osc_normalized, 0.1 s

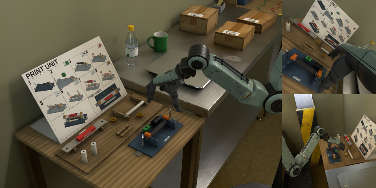R 516 -156 73, 0 0 -100, 66 -75 0, 114, tips 19 -12 148, 30 119 151, 8 122 150, -13 49 79. Base. Camera 815 840 813, -17 -81 -56, -98 22 -2

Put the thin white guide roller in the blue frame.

[0.014, -0.017, -0.003, -0.008, -0.005, 0.000, -0.71, 0.000, 0.023, 0.001, 0.000, -0.024, 0.002, 0.000, -0.023, 0.001, 0.000, 0.000, 0.000, 0.000, 0.000, 0.000]
